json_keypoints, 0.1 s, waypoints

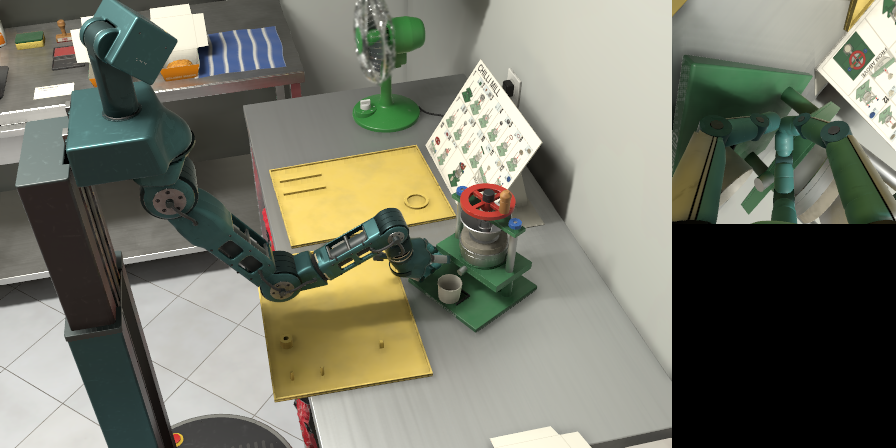R 649 66 61, 75 37 -55, 50 23 83, 0, tips 0 -13 148, 2 1 148, -7 4 145. Base. Camera 180 -1266 1356, 13 76 -64, 98 -20 -4
{"arm": {"points": [559.5, 21.7, 126.8, 644.4, 63.4, 52.3, 654.4, 68.1, 69.0], "thumb": [0.0, -13.1, 148.4], "index": [2.3, 1.3, 147.9], "middle": [-7.3, 4.2, 144.8]}, "base": [0.0, 0.0, 0.000]}

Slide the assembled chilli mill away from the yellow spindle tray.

{"arm": {"points": [583.6, 36.7, 136.3, 669.2, 76.4, 60.8, 682.9, 82.8, 85.1], "thumb": [0.0, -17.7, 150.9], "index": [3.3, 2.3, 149.9], "middle": [-14.1, 8.1, 150.5]}, "base": [0.2, 0.0, 0.000]}
